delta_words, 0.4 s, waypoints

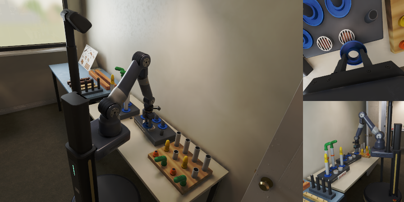R 46 937 1281, 3 100 2, 54 0 -84, 42. Base. Camera 1085, 4 49 87, 100 -8 0

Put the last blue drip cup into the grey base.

R right 111 down 1 near 27 cw 1 close 8 B500500500
